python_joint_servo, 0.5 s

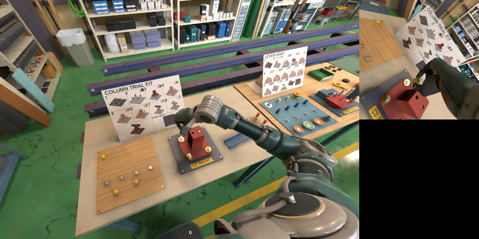R joints 26 56 -32 125 48 -72 21, 475 -174 1051, 3 -4 -100, 89 45 0, 6, tips 16 32 124, 17 60 125, 7 45 63, -10 43 56, -22 42 51. Torso joints 840. Base. Head -20 49. Camera 126 -31 1558, 61 -22 -76, -34 -94 0
arm.servo_j([0.450, 0.983, -0.555, 2.186, 0.841, -1.250, 0.361])
arm.gripper.move(0.006)
arm.move_thumb(0.016, 0.032, 0.124)
arm.move_index(0.017, 0.060, 0.125)
arm.move_middle(0.007, 0.045, 0.063)
arm.move_ring(-0.010, 0.043, 0.056)
arm.move_little(-0.022, 0.042, 0.051)
torso.move(0.840)
base.move(0.000, 0.000, 0.000)
head.move(-0.349, 0.859)

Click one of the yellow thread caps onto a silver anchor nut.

arm.servo_j([0.423, 1.121, -0.455, 1.908, 1.162, -1.062, 0.005])
arm.gripper.move(0.000)
arm.move_thumb(0.018, 0.048, 0.119)
arm.move_index(0.019, 0.044, 0.119)
arm.move_ring(-0.011, 0.043, 0.055)
base.move(0.000, 0.000, -0.001)
